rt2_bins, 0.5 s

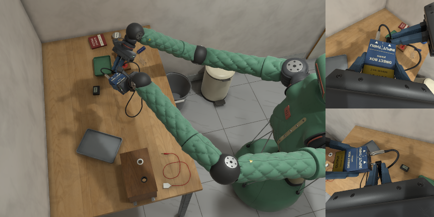R 1011 -318 302, 54 48 -69, 69 -73 4, 11. L 990 -236 295, 49 -54 -68, -74 -67 0, 70. Camera 882 631 1457, -6 -51 -86, -99 10 1

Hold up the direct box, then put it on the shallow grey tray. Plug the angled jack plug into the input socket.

0 121 136 128 128 128 128 255 128 128 128 128 128 128 116
